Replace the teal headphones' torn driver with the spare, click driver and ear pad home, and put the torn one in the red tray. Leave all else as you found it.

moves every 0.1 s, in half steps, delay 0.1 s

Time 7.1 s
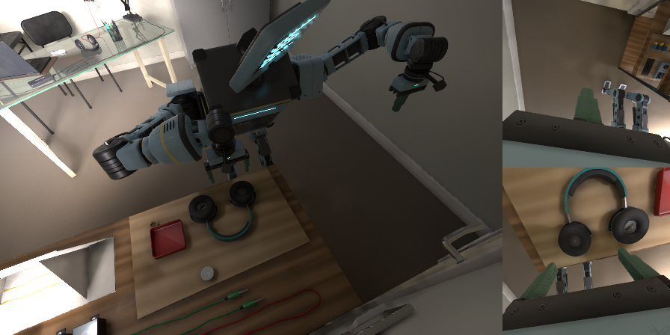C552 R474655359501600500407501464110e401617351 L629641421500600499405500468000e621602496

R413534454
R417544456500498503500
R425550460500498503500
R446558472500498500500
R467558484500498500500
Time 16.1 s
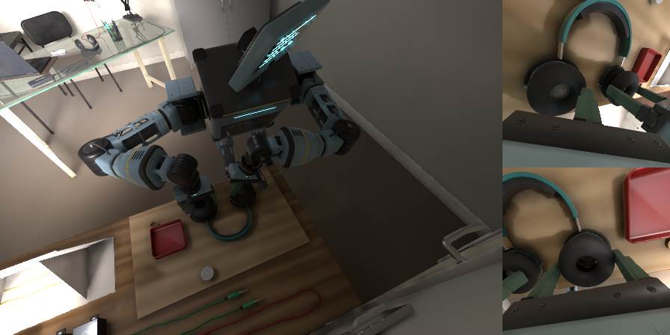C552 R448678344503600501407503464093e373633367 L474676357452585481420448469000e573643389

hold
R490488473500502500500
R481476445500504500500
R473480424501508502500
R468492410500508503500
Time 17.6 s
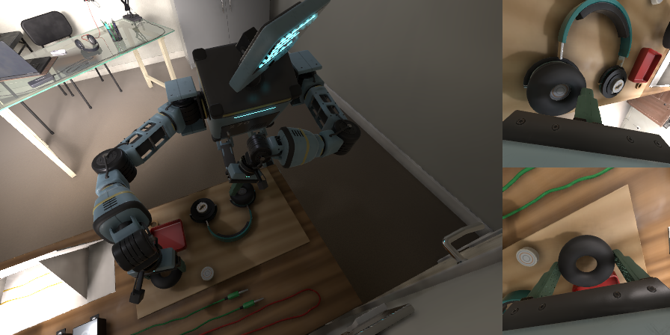C552 R428682289500600501402500482093e389634355 L474676357452585481420448469000e573643389

R500538497
R500522497500500500517
R500510497
hold
hold
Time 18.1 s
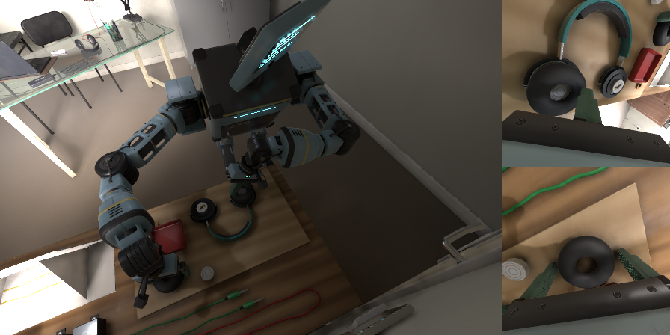C552 R428689288500600500402500482110e389637355 L474676357452585481420448469000e573643389

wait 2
R502470499 L500534500
R503440505500498500500 L500538500
R513438535500496500500
R523458567500494500460
R527478584500492500460
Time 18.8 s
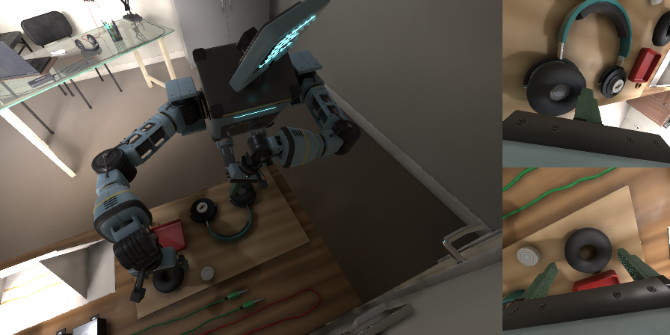C552 R430679292500600500402500481110e388633356 L474676357451585480420448470000e573643389

R532492590500490500460e459494529
R533500592502490499461e465492527
R533502592502492499500
R534504593503492500500
R534506593503492500500
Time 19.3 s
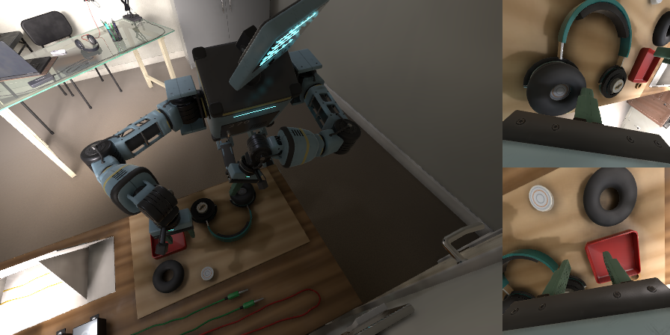C552 R438675317500600499404500473057e377632363 L474676357452585480420448470000e573642390

R533506592502492499500
R532508590502492499500
R525520573502492499500
R519528551502494499500
R510522525
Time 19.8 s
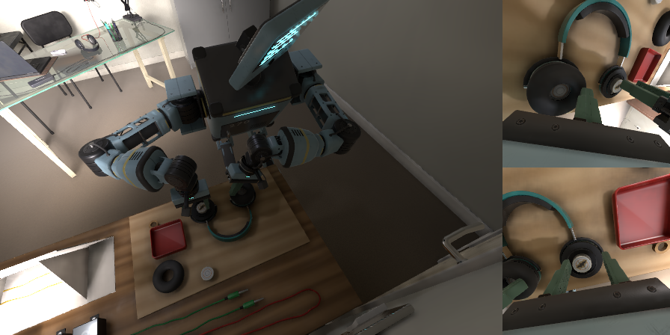C552 R447677341500600499406499465057e374633366 L474676357451585480420448470000e573642390

hold
hold
hold
R499512498503500500500
R497522500
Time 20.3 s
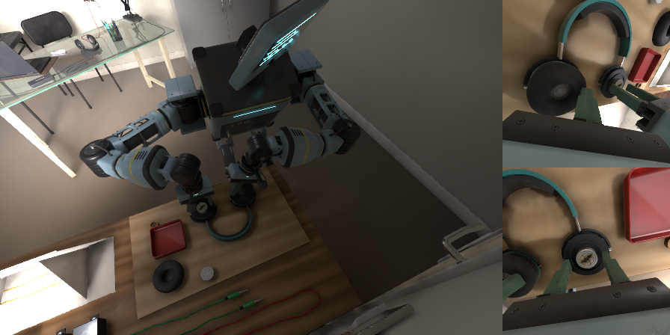C552 R448680345500600499407500464057e374634366 L474676357452585480420448470000e573642390

R499522498
R498516497
hold
R499508496500500500460
R499508496501500502460
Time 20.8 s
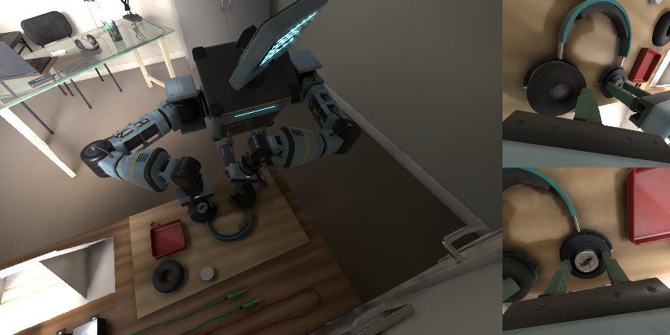C552 R448683345501600500407501464057e374635366 L473676357451585480420448470000e573642390

R498508497501500502460
R498508497501500502460
hold
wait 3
R498504497502500499500
R498498497
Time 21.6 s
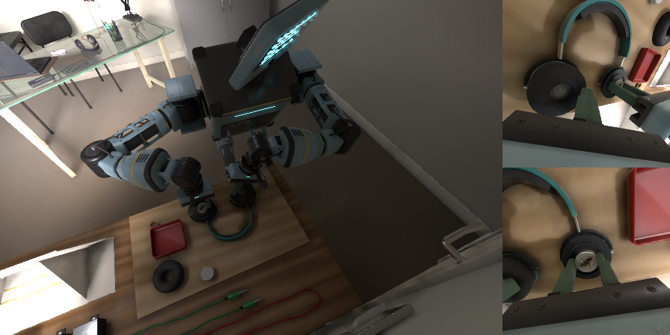C552 R448683345501600501407501464038e374635366 L474676357451585480420448470000e573642390

R498494497502500496500
R500492497
R500488497
R500484497
R498490497
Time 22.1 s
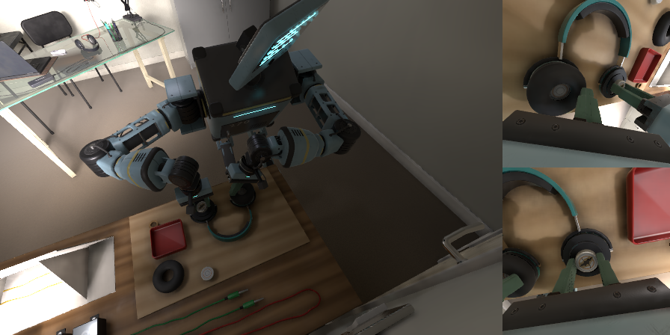C552 R448681345503600502407503464038e373635367 L474676357452585480420448470000e573642390

hold
hold
hold
R479490478
R459478456
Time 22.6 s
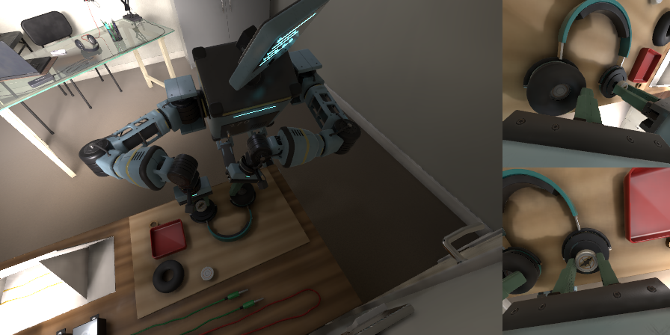C552 R448679344503600502407503464038e373634367 L474676357452585480420448470000e573642390

R443484440500500503500
R432496431
R428502426
R429506428498500501500
R439516438498500504500e493500507
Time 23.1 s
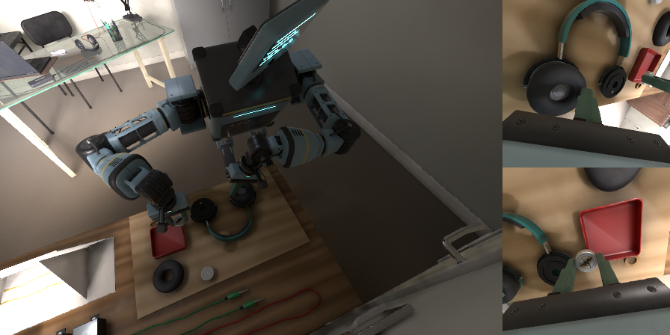C552 R430676327502600501407502464038e368634372 L474676357452585480420448470000e573642390

R454524452e495500506
R475518471e498498501
R492508489
hold
hold
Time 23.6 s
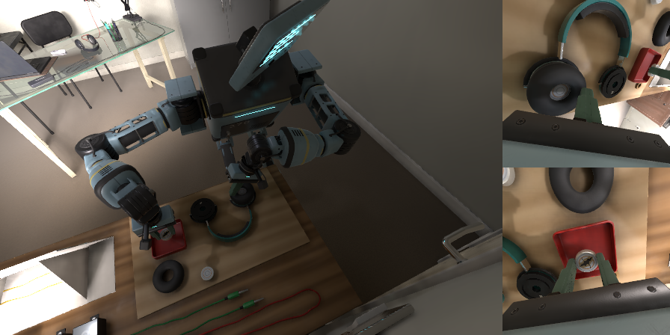C552 R422679319500600500407500464038e367634373 L474676357452585480420448470000e573642390

R500524497
R500546497
R499542498
R499524498499500498517
hold
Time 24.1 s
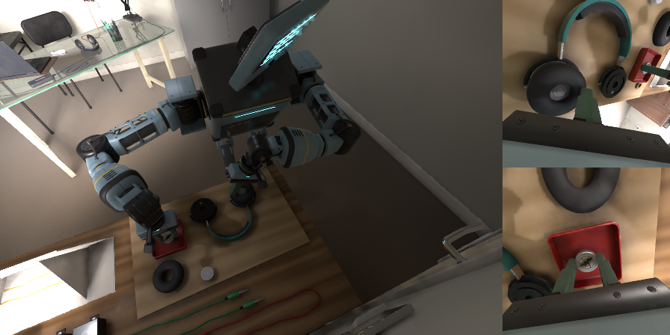C552 R422686319500600500407500464038e367636373 L474676357452585480420448470000e573642390

R500506497
hold
hold
hold
R504474495
R512450486
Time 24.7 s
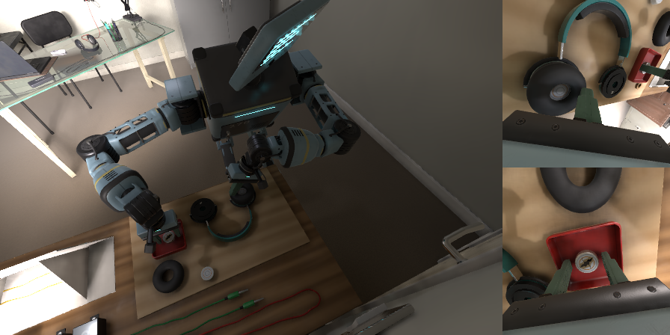C552 R422687319501600500407500464055e367636373 L474676357452585480420448470000e573642390

R536456467501500502500
R560478450501500502510
R573494441
R572502439
R572504439
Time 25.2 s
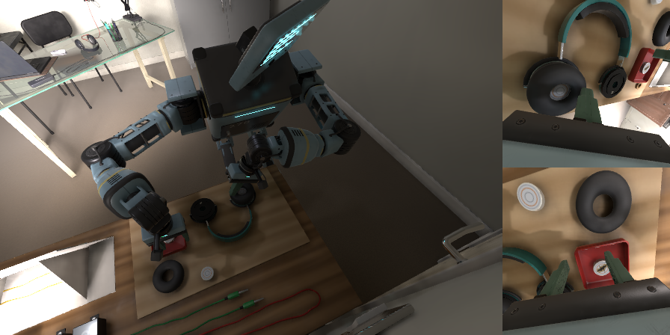C552 R434677310500600500407500464065e378634362 L474676357452585480420448470000e573642390

R572504439
R572506439e585490457
R571510440
R557518452498500501500
R540528467
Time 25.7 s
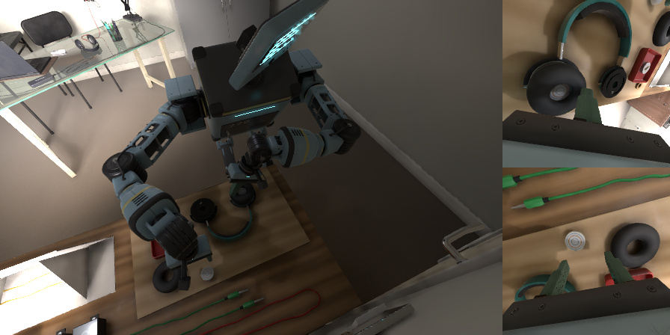C552 R454678294500600501407500464065e402633349 L473676357452585480420448470000e573642390

R521522481
hold
hold
R498502497
R498504497
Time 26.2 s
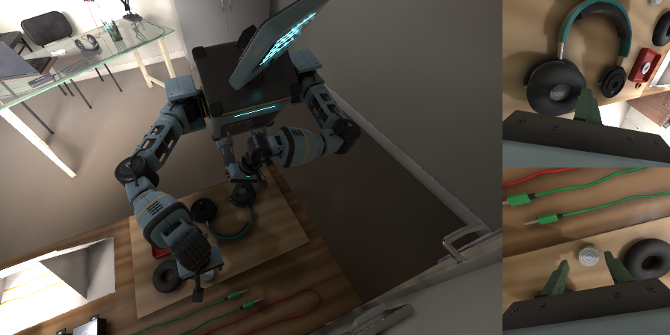C552 R460681290499600500407499464065e409634347 L473676357452585480420448470000e573642390

R493512497
R492520499500500497500
R493524497
R496522498
hold
